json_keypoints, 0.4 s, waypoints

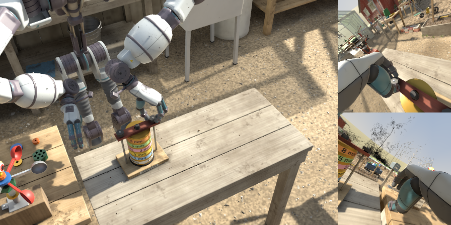R 500 -271 932, 56 -22 -80, 74 -30 61, 50, tips 21 23 153, 33 93 155, 9 93 154. L 630 20 1017, 0 -1 -100, -63 -78 0, 21, tips 21 -39 152, 33 -79 154, 8 -80 153. Base. Camera 1568 -450 2088, -61 36 -71, 55 83 -5
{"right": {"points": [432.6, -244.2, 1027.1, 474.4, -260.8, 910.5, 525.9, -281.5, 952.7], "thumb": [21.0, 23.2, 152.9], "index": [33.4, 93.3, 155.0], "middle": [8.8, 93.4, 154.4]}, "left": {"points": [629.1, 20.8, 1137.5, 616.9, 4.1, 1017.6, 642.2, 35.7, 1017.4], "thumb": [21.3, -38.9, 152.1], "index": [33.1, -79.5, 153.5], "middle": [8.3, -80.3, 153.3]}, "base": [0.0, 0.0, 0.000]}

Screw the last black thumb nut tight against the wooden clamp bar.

{"right": {"points": [433.0, -243.3, 1027.1, 474.7, -260.0, 910.4, 526.3, -280.7, 952.8], "thumb": [21.1, 22.8, 153.7], "middle": [8.8, 93.8, 154.6]}, "left": {"points": [630.2, 21.6, 1137.9, 617.7, 20.6, 1017.8, 643.1, 21.4, 1017.9], "thumb": [25.3, -71.9, 139.1], "index": [31.1, -63.7, 148.4], "middle": [7.6, -64.4, 147.3]}, "base": [0.0, -0.1, 0.000]}
